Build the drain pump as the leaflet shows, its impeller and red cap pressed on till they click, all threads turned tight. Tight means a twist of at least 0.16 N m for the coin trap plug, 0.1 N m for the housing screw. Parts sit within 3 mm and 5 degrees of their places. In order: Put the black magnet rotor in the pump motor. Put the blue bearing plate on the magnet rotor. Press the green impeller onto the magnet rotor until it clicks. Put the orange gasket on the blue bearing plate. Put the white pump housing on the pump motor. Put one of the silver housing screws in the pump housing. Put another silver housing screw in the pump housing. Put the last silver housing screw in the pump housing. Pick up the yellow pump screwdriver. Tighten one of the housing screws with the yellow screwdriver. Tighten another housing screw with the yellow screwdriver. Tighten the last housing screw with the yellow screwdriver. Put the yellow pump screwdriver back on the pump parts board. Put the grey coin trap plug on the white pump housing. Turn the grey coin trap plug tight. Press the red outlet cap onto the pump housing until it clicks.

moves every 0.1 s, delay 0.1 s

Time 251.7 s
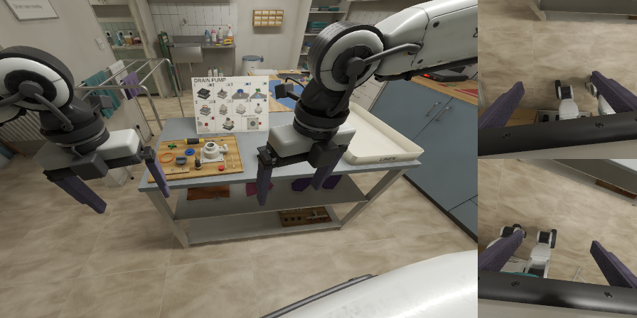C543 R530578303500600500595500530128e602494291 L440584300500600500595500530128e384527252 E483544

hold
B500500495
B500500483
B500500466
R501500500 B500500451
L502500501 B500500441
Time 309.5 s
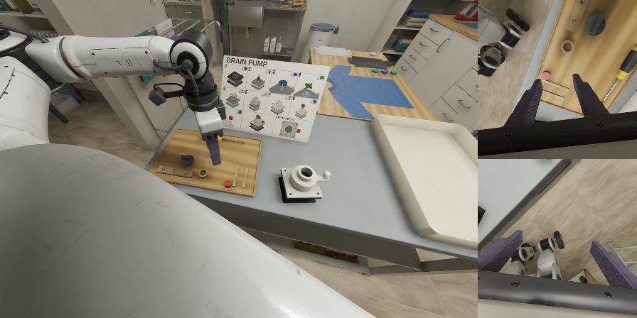C552 R602568243500600500547501412128e623519172 L479595327501600500462500592057e403531322 E532552

L448522508500481501500
L457532506500481501500
L468542505500482501500
L481541504500485501500
L492530502501489500500
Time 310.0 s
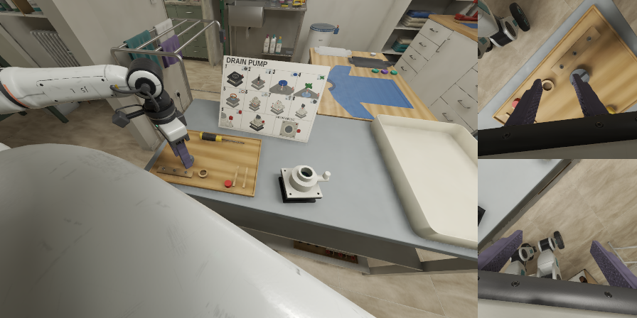C552 R602568243500600501547501412128e623519172 L453610331500600500431501573057e384535303 E532552

L497517500501493500500
L499507500
hold
hold
hold
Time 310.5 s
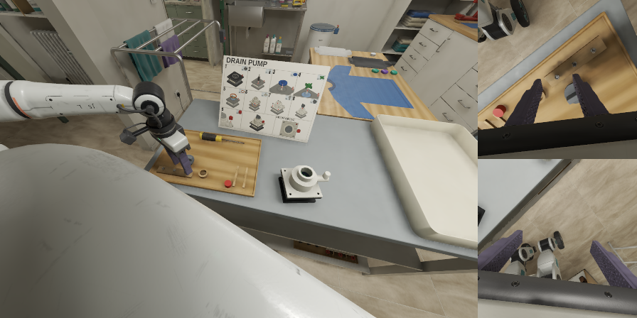C552 R602568243500600500547501412128e623519172 L451619331500600500423500564057e383536302 E532552

L501508499500500500470
L501517499
L500520500
L500517500
L500510500
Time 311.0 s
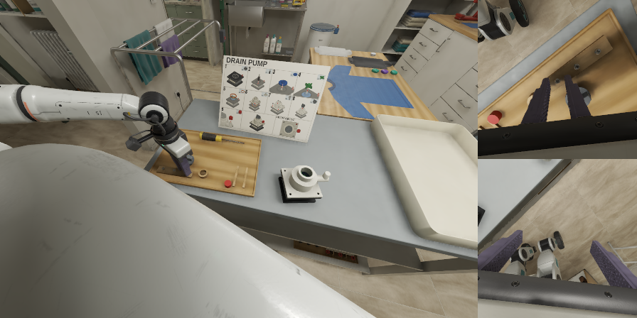C552 R602568243500600500547500412128e623519172 L451625331500600500423500564027e384536303 E532552

hold
hold
hold
L500500500500500500473
hold
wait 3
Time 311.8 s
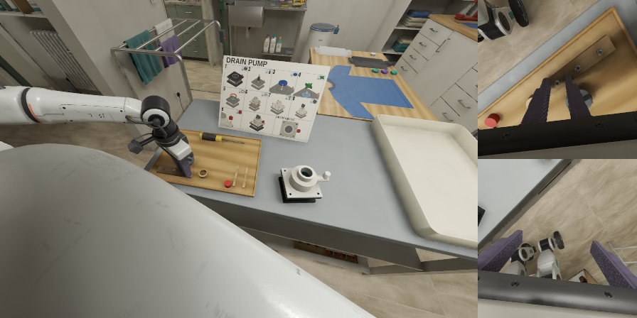C552 R602568243500600500547500412128e623519172 L451627331500600500423500564022e384537304 E532552

hold
L500496500
L500488500
L505477498
L515466495500501500500
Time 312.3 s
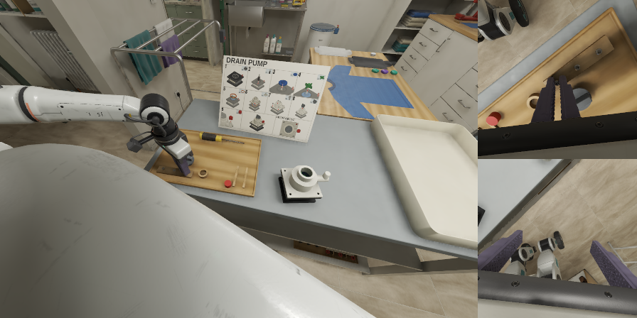C552 R602568243500600500547500412128e623519172 L451625331500600500423500564010e384536303 E532552

L528465492
Re500499500 L541474488e526495531
L549484486499501500500e537494540
L553491485e545495540
L554497483500501500500e549497538
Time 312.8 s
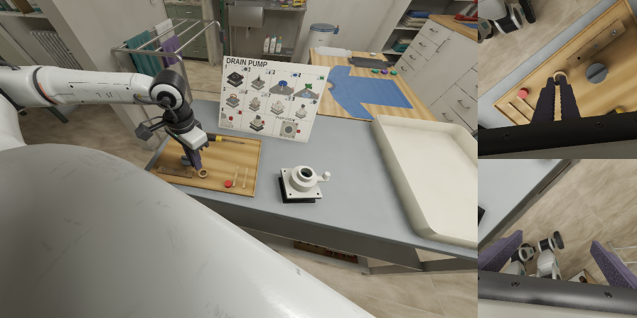C552 R602568243500600500547500412128e623519172 L468610326500600500424500565010e394535315 E532552

L554499484
L553500484500501499500
L554501484
L554500484500501499500
L554500484e558498511
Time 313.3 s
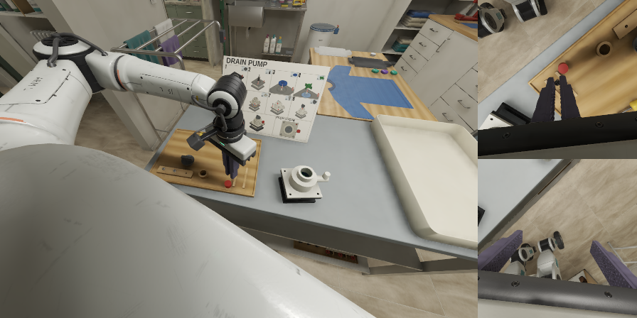C552 R602568243500600500547500412128e623519172 L498609317499600500425499566010e426534333 E532552

L554500484500501499500e558499506
L553500484e556501500
L552501484500501499500e553502497
L550501486e550502492
L541502488500501499500e541501491
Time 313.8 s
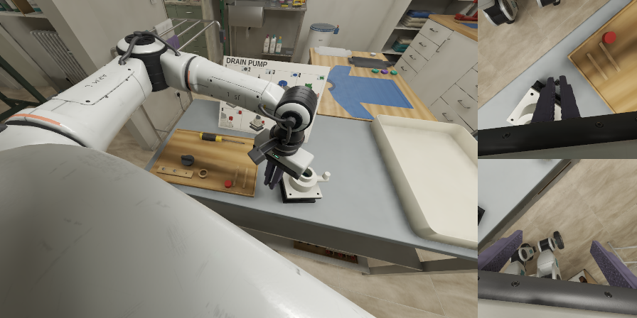C552 R602568243500600500547500412128e623519172 L528609309499600500426499568010e458535335 E532552

L528504492e525504493
L515503496e513503496
L506501499
L501500500
hold
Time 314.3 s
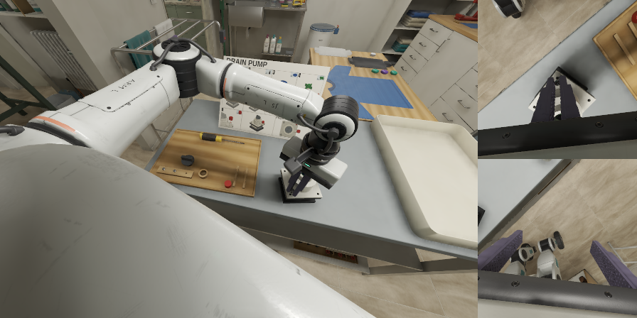C552 R602569243500600500547500412128e623519172 L541611305500600500427500568010e472536332 E532552

hold
hold
L499506501
L499512501
L500513501
L501510500
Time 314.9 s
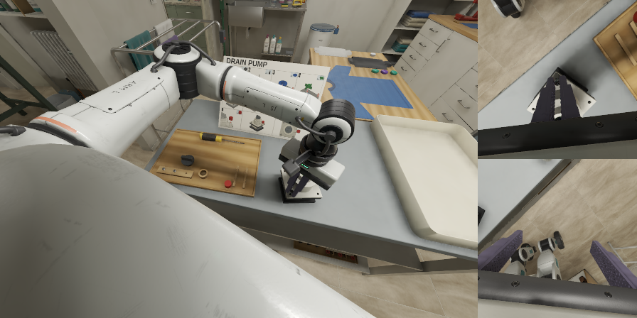C552 R602568243500600500547501412128e623519172 L541613305500600500427500568010e472537332 E532552

L500506500
hold
hold
L500501500500500500517
hold
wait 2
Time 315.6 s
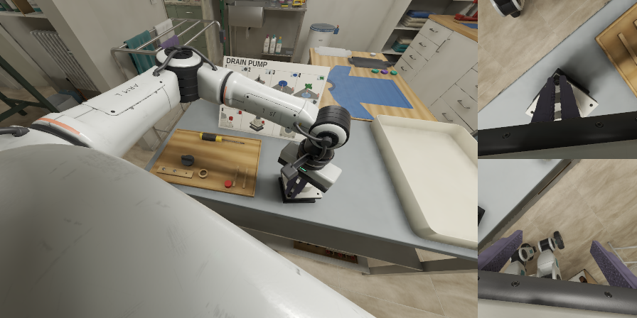C552 R602569243500600500547501412128e623519172 L541616305500600500427500568010e472538332 E532552

hold
hold
L498496500500501500500
L496488501500502500500
L484484505500506500500
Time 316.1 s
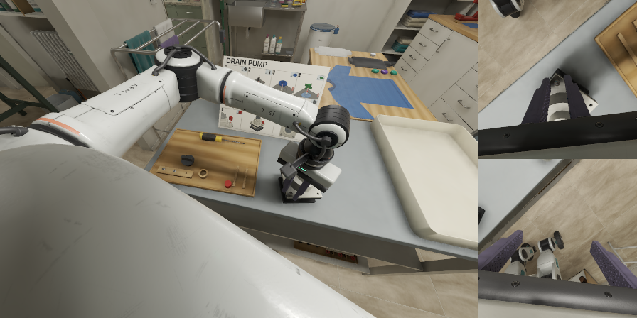C552 R602569243500600500547501412128e623519172 L541615305500600500428500569027e472538332 E532552

L465486510500512500500
L451491514500516500500
L444496516500518500500
L442499516500518501500
L442500516500518501500
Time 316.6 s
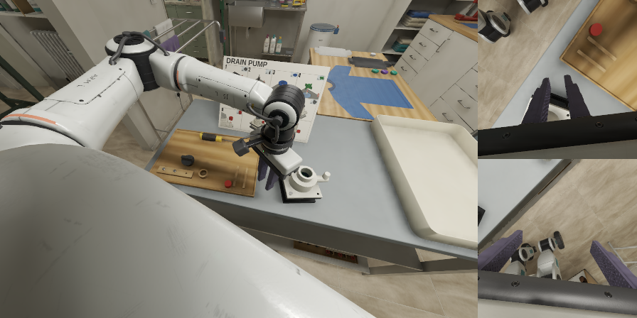C552 R602568243500600500547501412128e623519172 L518609311501600500448500585027e450535336 E532552

L442500517500518501500
L442500517499518501500e437498483
L443500516499518501500e439498478
L443500516500518501500e439499471
L442501516500518501500e443500465
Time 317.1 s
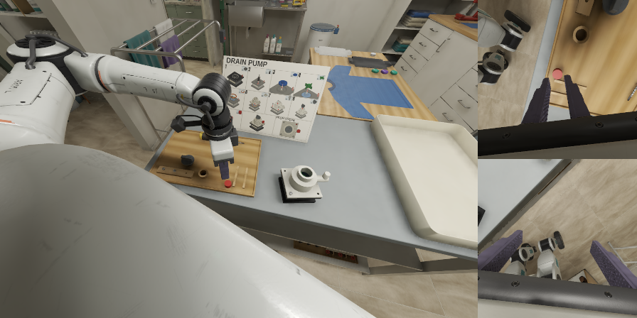C552 R602568243500600501547501412128e623519172 L486609320501600500480500598027e414534329 E532552

L442501516500518501500
L443502516500518501500
L443504517501518501500
L445510516501518501500
L449517514500518501500
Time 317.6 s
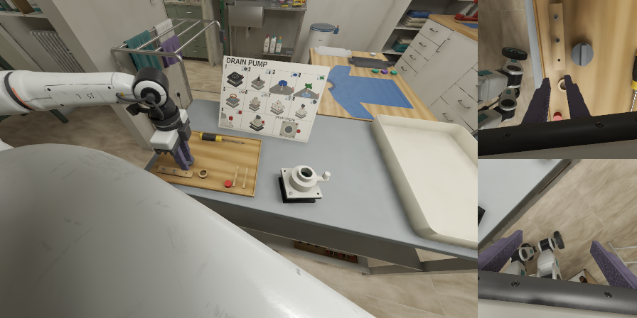C552 R602568243500600500547501412128e623519172 L454610329501600500514500599027e385535305 E532552

L461520511500515501500
L478520507500510501500
L491515503500506501500
L498507501
L500502500
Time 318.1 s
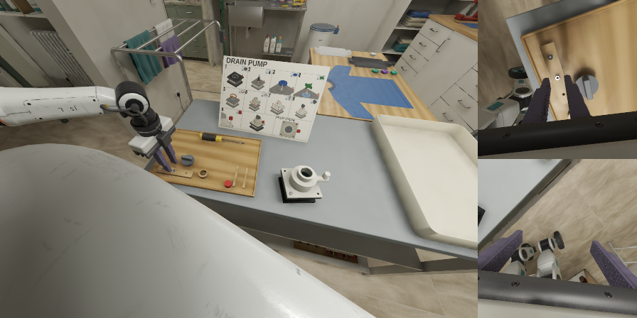C552 R602568243500600500547501412128e623519172 L439620333500600500534500594027e378535293 E532552

hold
hold
L500507500
L500514500
L501517500
L501515500
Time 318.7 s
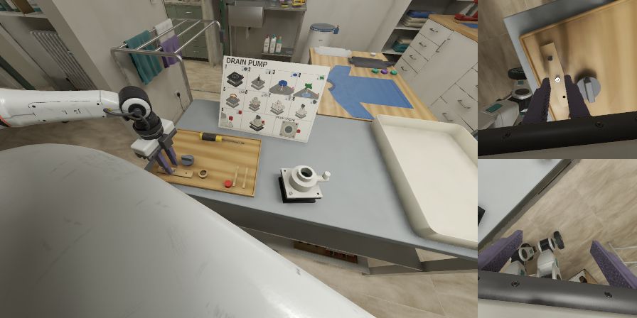C552 R602568243500600500547501412128e623519172 L439623333500600500534500594027e378535294 E532552

L500508500
hold
hold
L500500500
L500500500500500500473
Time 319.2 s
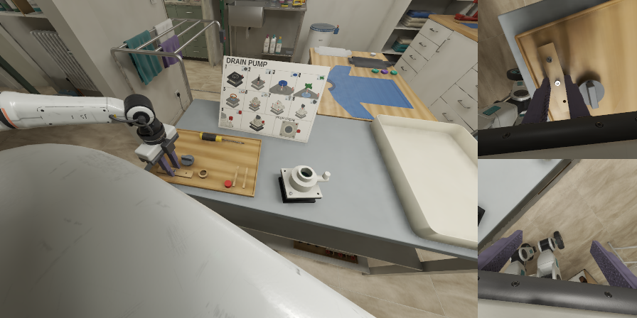C552 R602568243500600500547500412128e623519172 L440627333500600500534500594027e379536295 E532552

hold
hold
hold
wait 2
L500499500
L500491500
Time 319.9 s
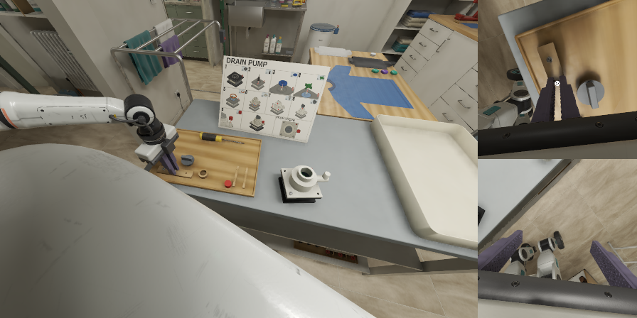C552 R602568243500600500547500412128e623519172 L440627333500600500534500594010e379536295 E532552

L500480500
L500465500
L501453500e496502491
L500446500e498504493
L503444500500501500500
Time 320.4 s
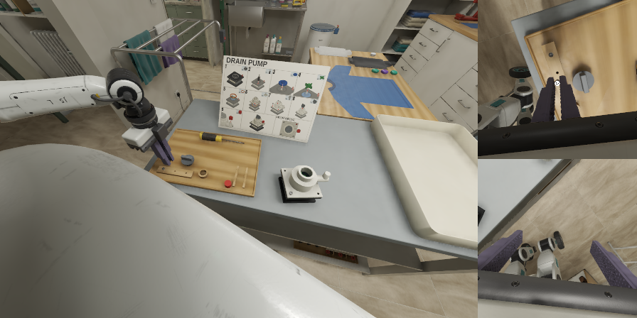C552 R602568243500600500547500412128e623518172 L440609333500600500534500594010e377535292 E532552

L515449497
L529458493499502501500
L543473490
L553487488499502500500
L557496487
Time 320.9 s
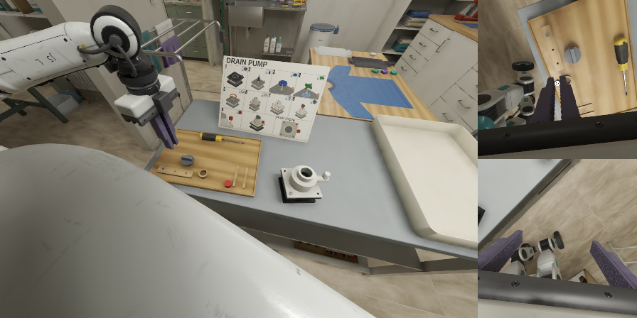C552 R602568243500600500547500412128e623519172 L454587329499600500536500593010e383534302 E532552

L557500487500501499500e542487541
L557500487500502499500
L557500487500502499500
L557501487
L557500488500501499500
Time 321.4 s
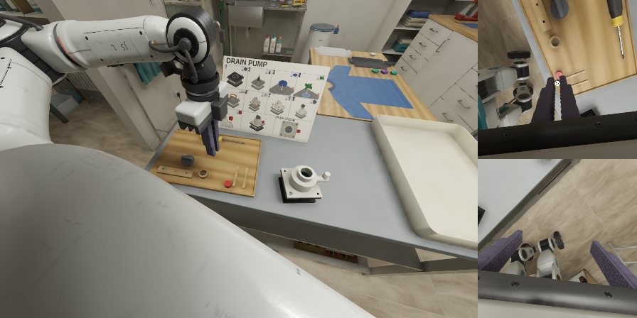C552 R602568243500600500547500412128e623519172 L486587322499600500539501592010e409528325 E532552

L556499488500502499500
L556500487500502499500e557493513
L557500487500502499500e559491507
L557500487
L556500487501502499500
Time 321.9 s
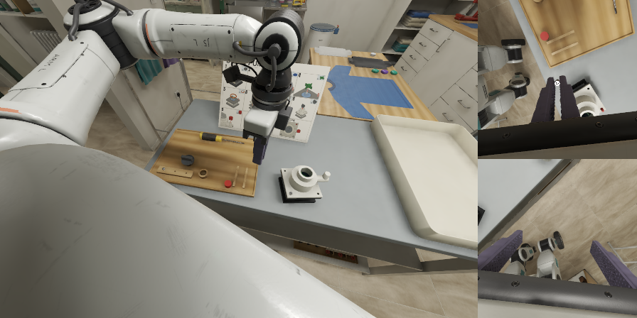C552 R602568243500600500547500412128e623519172 L517587315499600500542501591010e442523335 E532552

L556501488
L556504488500502498500
L556509488
L553517489500502499500
L548526491
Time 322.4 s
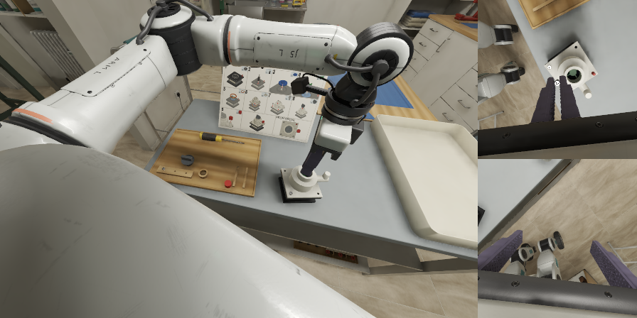C552 R602568243500600500547500412128e623519172 L545589309499600499544501590010e474524331 E532552

L537537493501502499500
L525542496
L513536499
L504526501500501499500
L500513502
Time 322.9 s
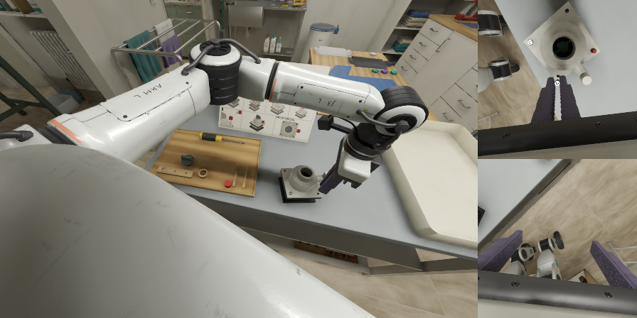C552 R602568243500600500547500412128e623519172 L563608305499600500547500588010e491534323 E532552

hold
L500500501
hold
L500501500
L500506500
L500511500
L500512500
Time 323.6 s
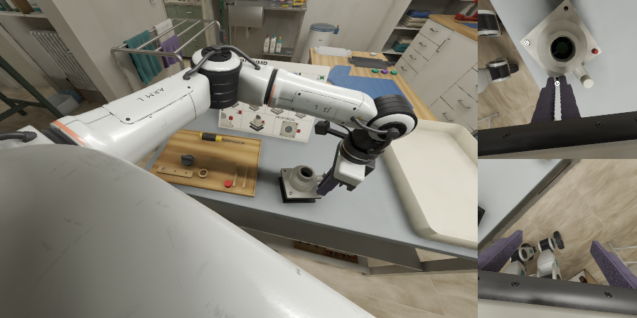C552 R602568243500600500547501412128e623519172 L563612305500600500547500588010e491536323 E532552

L500510500
hold
L500501500
hold
hold
L500501500500500500517
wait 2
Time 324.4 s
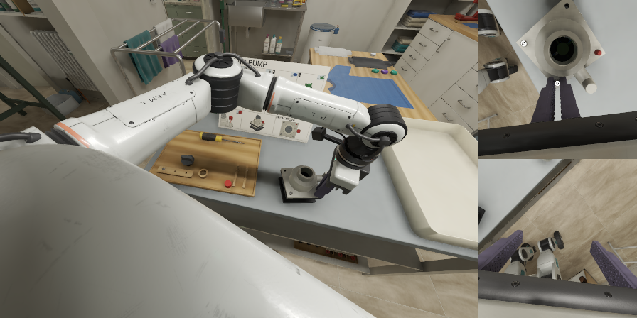C552 R602568243500600500547501412128e623519172 L563615305500600500547500588010e491538323 E532552

hold
hold
hold
L500494500
L500485500
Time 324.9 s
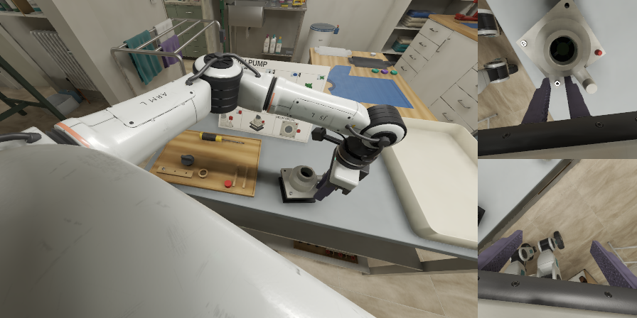C552 R602568243500600500547500412128e623519172 L563615305500600500547500588027e491538323 E532552

L498472501
L493459502
L480458505
L461470509
L447484512
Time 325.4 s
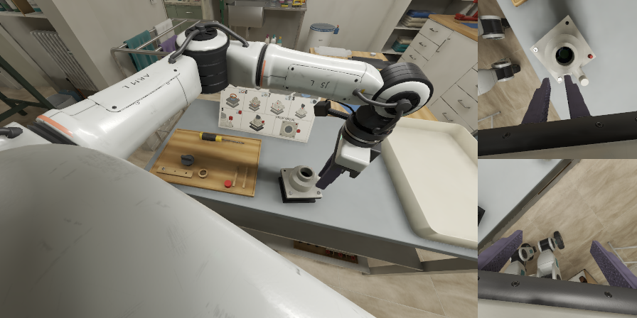C552 R602568243500600500547501412128e622519172 L557598307500600500548500588027e486529326 E532552

L442494513
L441499513e444496516
L441500513500501501500
L441501513
L441501513
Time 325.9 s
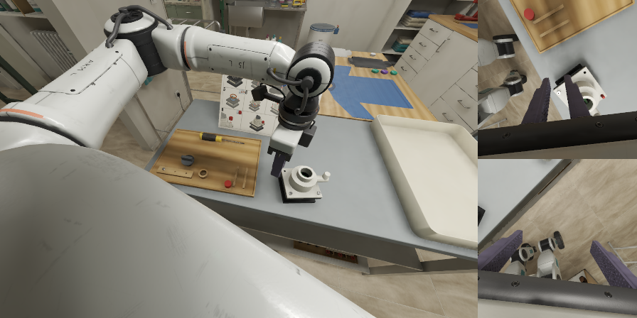C552 R602568243500600501547501412128e623519172 L525595314501600501548499588027e456527335 E532552

L441501513
L441501513499501501500
L440501513
L440501514
L441501514
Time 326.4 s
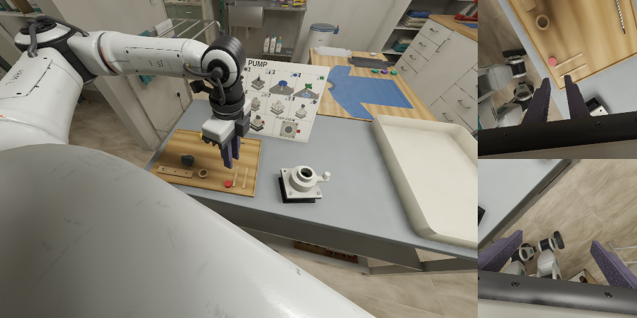C552 R602568243500600500547501412128e623519172 L492595321501600500549499587027e421529331 E532552

L442500513
L441500513
L441501513
L442503513500501501500
L442506514
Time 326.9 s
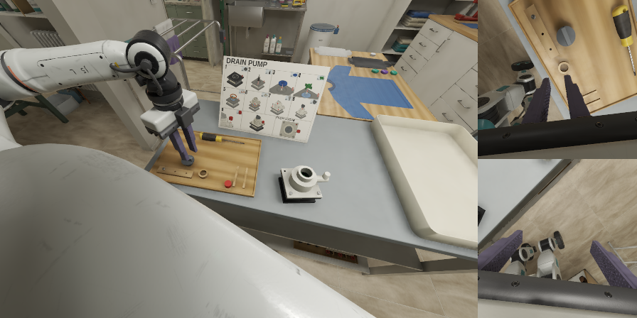C552 R602568243500600500547501412128e623519172 L463595327501600500549500587027e389533310 E532552

L444513513e472507454
Re500500501 L448523512e479508459
L457533510e486505469
L469543508e492501480
L480543504
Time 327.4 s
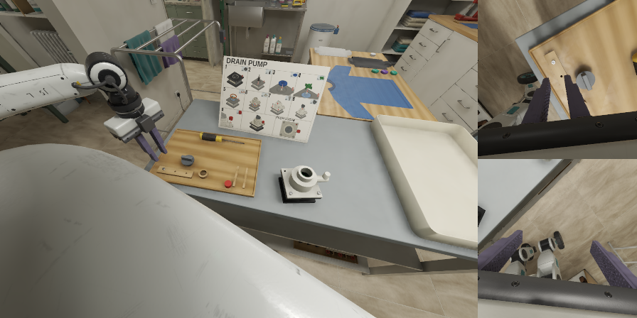C552 R602568243500600501547501412128e623519172 L432608334501600500550500587027e375537287 E532552

L491532502
L498519501
hold
L500501500
hold
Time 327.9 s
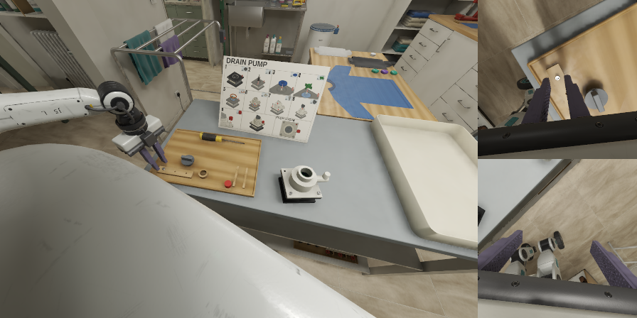C552 R602568243500600500547501412128e623519172 L429620335500600500550500587027e375536285 E532552

hold
L500507500
L500514500
L500517500
L500515501500501500500
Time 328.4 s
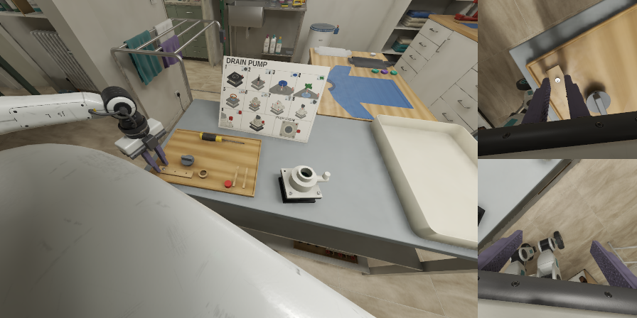C552 R602568243500600500547500412128e623519172 L428624335500600500550500587027e375536286 E532552

L500509500
hold
hold
hold
L500499501500500500473
hold
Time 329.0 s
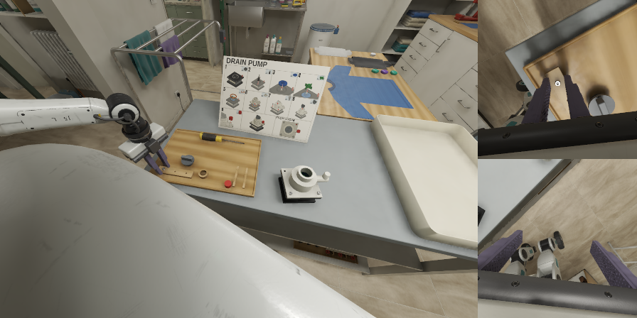C552 R602568243500600500547501412128e623519172 L428628335500600500550500586027e375536287 E532552

L500500500
hold
hold
hold
L500496500
L500487500
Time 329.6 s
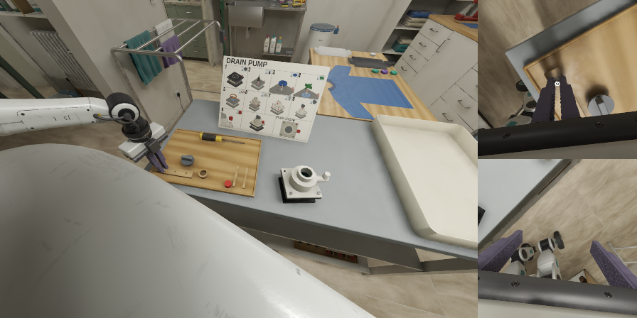C552 R602568243500600500547501412128e623519172 L428627335500600500550500586010e375536287 E532552

L507475499
L518465498
L532466498500499500500
L546475497
L555485496
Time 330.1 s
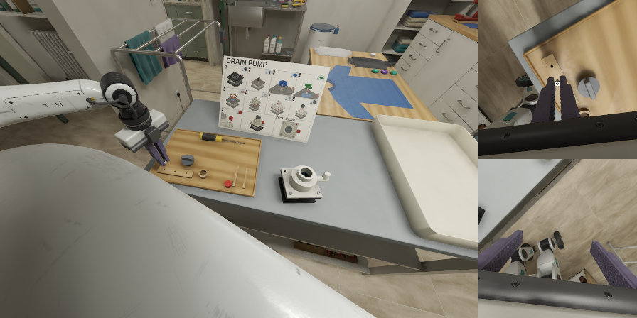C552 R602568243500600500547500412128e623519172 L436613334500600500550500587010e376536290 E532552

L557493495
L558498495
Re500500499 L558500496e543495545
L558500496500499499500e546493541
L558499496
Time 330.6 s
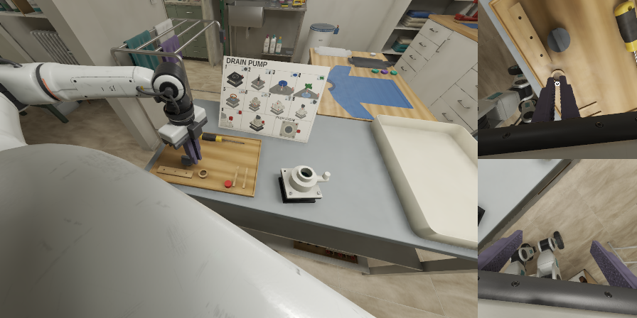C552 R602568243500600500547500412128e623519172 L468609332499600500550500587010e395534316 E532552

L558500494
L558500495
L558500495
L558500495500499499500e558499516
L558500495e558497510
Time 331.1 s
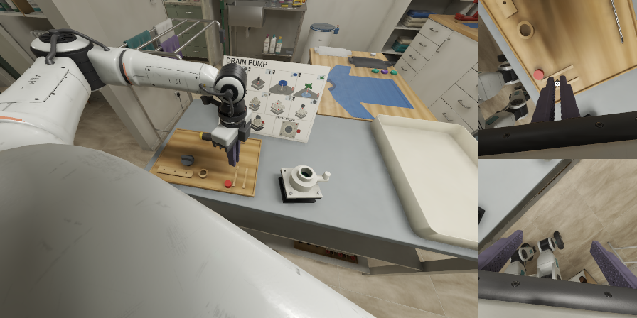C552 R602568243500600500547500412128e623519172 L500609330499600500549500587010e426533333 E532552

Re500502501 L558500496
L557500496
L555501496
L545504496
L532504498
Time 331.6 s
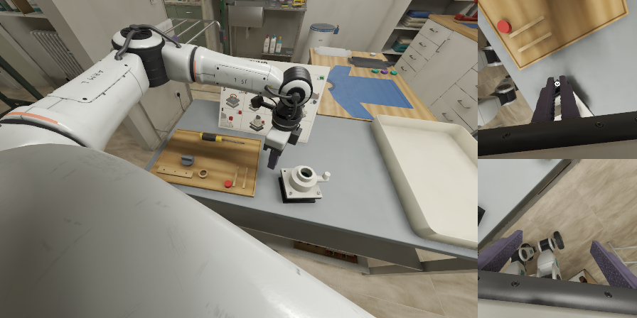C552 R602568243500600500547500412128e623519172 L531610327499600499548501588010e458532335 E532552

L517503499
L506501500
hold
L499500500500499500500
hold
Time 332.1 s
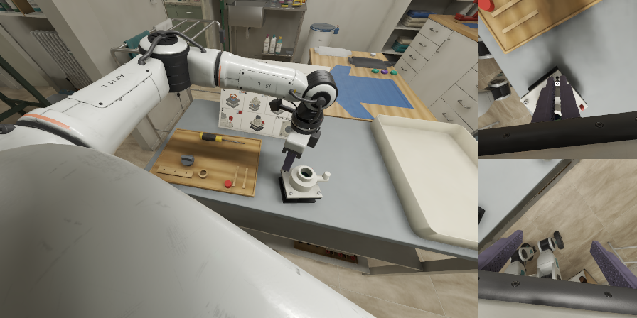C552 R602568243500600500547500412128e623519172 L541611327500600500548500588010e466534334 E532552

hold
L500506501
L499513502
L499514501
L500510500
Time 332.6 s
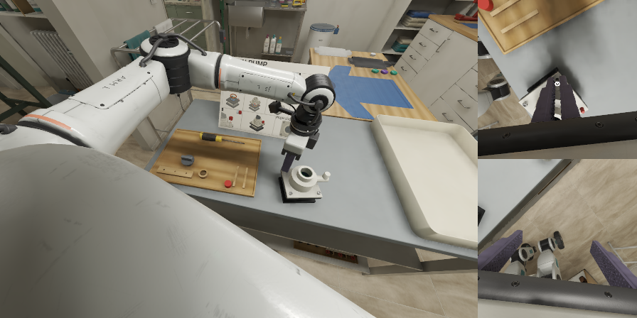C552 R602568243500600500547501412128e623519172 L540613327500600500547500588010e466535334 E532552

L500505500
L500502500
hold
hold
L500502500500500500532
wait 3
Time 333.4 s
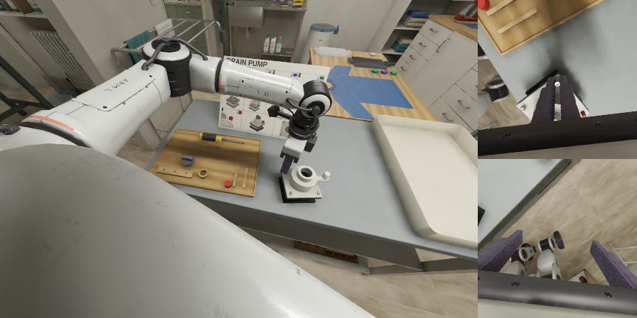C552 R602568243500600500547501412128e623519172 L540616327500600500547500588010e467536334 E532552

hold
hold
hold
hold
L498498502
L493494505
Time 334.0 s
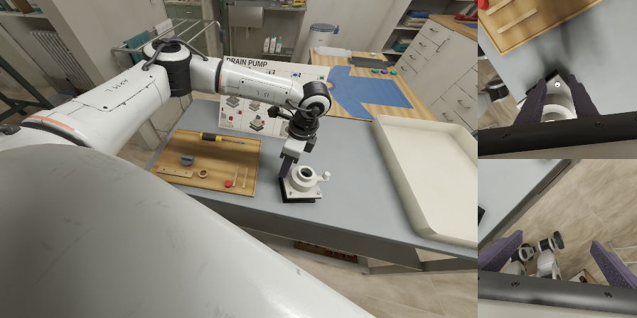C552 R602568243500600500547501412128e623519172 L540616327500600500547500588042e467536334 E532552

L483492512500498500500
L471494522500496500500
L461497530500495500500
L457499534500495500500
L456500535500495500500
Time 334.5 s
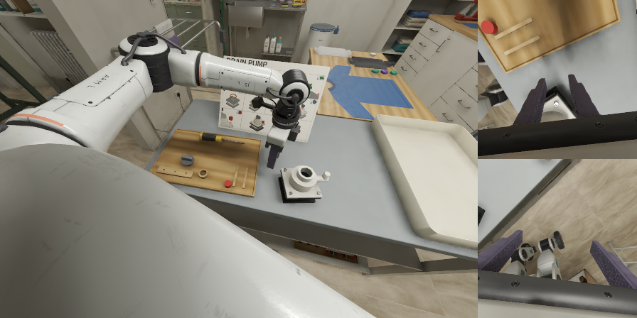C552 R602568243500600500547501412128e623519172 L528613336500600500543500590042e454535336 E532552

L455500534500495501500
L455500534500495501500
L455500535500495500500
L455500535500494500500
L456501534500494501500
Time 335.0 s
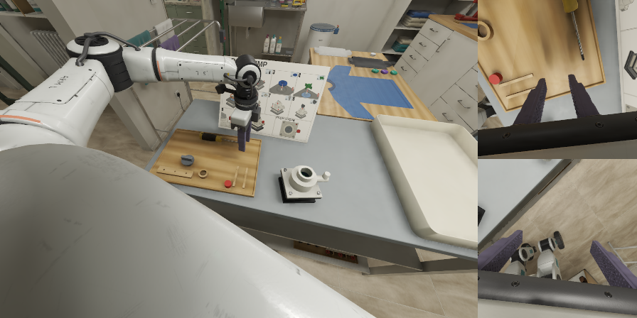C552 R602568243500600501547501412128e623519172 L503613355501600500534500594042e431535334 E532552

L457502533500495501500
L459504532500495500500
L466506527500496500500
L477507518501497501500
L488506509501498501500e497499499
